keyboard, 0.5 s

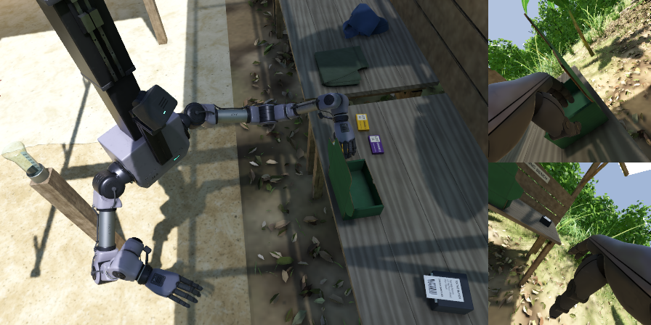R -328 1172 334, 40 91 -13, 86 -42 -28, 96, tips 15 -12 123, 26 105 124, 5 106 125, -16 106 122, -40 102 103. L 283 1235 906, 2 94 -34, -7 34 94, 39, tips 15 -20 124, 23 -74 125, 5 -74 125, -13 -74 122, -34 -75 110. Base. Camera 1346, -9 81 58, 99 11 0

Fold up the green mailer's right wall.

L> d4 f46 s23 x5 thumb 0 -4 0 index 0 2 0 middle 0 1 0 ring 0 4 0 little 2 6 0
